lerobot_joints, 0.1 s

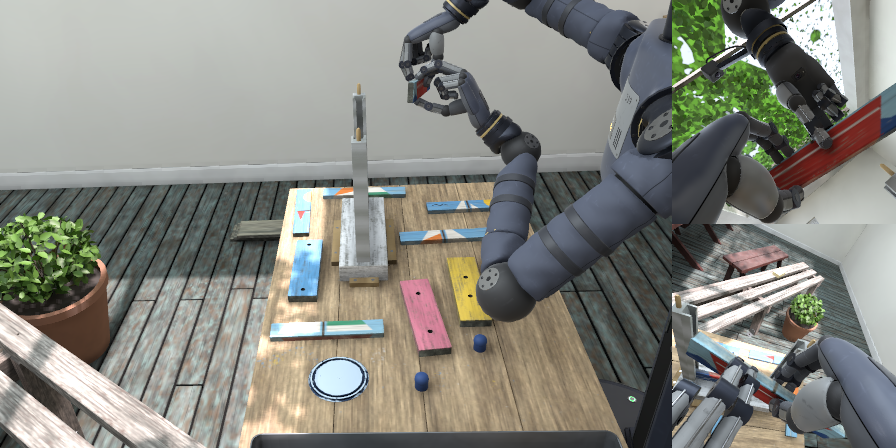R joints 108 46 -80 120 78 -84 82, 489 -102 357, 2 22 -97, 100 -2 2, 7, tips 15 36 124, 24 58 126, 6 58 125, -10 40 60, -21 40 54. L joints 43 15 -75 125 -71 -71 57, 478 -45 360, 100 -4 0, 1 24 -97, 33, tips 16 -22 124, 24 -70 125, 7 -70 125, -10 -43 56, -22 -42 51. Torso joints 685. Base. Camera 328 1102 779, 24 -81 -53, -97 -25 -5
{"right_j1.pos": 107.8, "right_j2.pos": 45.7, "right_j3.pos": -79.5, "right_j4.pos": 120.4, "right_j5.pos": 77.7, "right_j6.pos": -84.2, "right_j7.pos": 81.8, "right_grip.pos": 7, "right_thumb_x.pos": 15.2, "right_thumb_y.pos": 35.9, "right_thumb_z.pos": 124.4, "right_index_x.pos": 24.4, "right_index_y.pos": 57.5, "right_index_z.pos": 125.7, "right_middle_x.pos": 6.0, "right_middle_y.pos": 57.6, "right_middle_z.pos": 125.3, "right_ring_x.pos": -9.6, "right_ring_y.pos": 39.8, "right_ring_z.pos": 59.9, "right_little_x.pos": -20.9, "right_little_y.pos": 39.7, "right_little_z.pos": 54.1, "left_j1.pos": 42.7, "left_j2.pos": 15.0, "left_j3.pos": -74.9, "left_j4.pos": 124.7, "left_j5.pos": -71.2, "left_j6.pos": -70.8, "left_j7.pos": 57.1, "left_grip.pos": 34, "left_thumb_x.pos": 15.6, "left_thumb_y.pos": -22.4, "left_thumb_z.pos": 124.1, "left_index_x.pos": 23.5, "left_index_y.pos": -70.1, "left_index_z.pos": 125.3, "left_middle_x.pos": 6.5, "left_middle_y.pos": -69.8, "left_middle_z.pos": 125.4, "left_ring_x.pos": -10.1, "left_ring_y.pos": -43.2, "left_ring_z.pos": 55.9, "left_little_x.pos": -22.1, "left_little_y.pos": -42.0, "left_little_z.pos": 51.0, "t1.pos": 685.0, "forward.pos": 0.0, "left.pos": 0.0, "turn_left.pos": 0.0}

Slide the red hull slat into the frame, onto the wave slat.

{"right_j1.pos": 107.8, "right_j2.pos": 45.8, "right_j3.pos": -79.5, "right_j4.pos": 120.4, "right_j5.pos": 77.7, "right_j6.pos": -84.2, "right_j7.pos": 81.8, "right_grip.pos": 0, "right_thumb_x.pos": 17.3, "right_thumb_y.pos": 56.4, "right_thumb_z.pos": 117.0, "right_index_x.pos": 22.0, "right_index_y.pos": 47.0, "right_index_z.pos": 121.7, "right_middle_x.pos": 5.5, "right_middle_y.pos": 49.1, "right_middle_z.pos": 121.3, "right_ring_x.pos": -9.6, "right_ring_y.pos": 40.8, "right_ring_z.pos": 57.4, "right_little_x.pos": -20.8, "right_little_y.pos": 39.8, "right_little_z.pos": 52.4, "left_j1.pos": 42.6, "left_j2.pos": 15.0, "left_j3.pos": -75.0, "left_j4.pos": 124.8, "left_j5.pos": -71.3, "left_j6.pos": -70.8, "left_j7.pos": 57.1, "left_grip.pos": 35, "left_thumb_x.pos": 15.7, "left_thumb_y.pos": -20.8, "left_thumb_z.pos": 124.1, "left_index_x.pos": 23.6, "left_index_y.pos": -71.6, "left_index_z.pos": 125.3, "left_middle_x.pos": 6.6, "left_middle_y.pos": -71.3, "left_middle_z.pos": 125.4, "left_ring_x.pos": -10.2, "left_ring_y.pos": -43.4, "left_ring_z.pos": 55.6, "left_little_x.pos": -21.7, "left_little_y.pos": -42.0, "left_little_z.pos": 51.1, "t1.pos": 685.0, "forward.pos": -0.1, "left.pos": 0.0, "turn_left.pos": 0.0}
